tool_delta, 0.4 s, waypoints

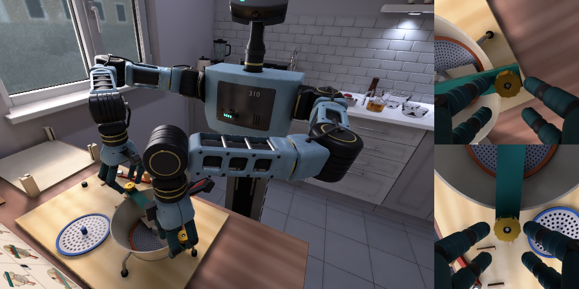R -243 397 449, 0 100 0, -61 1 -79, 33, tips 18 -24 131, 19 25 131, -19 24 131, -19 -24 131. L -72 397 275, 0 100 0, 55 0 -83, 33, tips 19 25 131, 19 -24 131, -19 -24 131, -19 25 131. Base. Camera 1422, 2 51 86, 100 -4 0

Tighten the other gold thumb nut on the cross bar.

R507515500500500404500t500500500i500500500m500500500r500500500 L506515499500500403500t500500500i500500500m500500500r500499500 B500500500
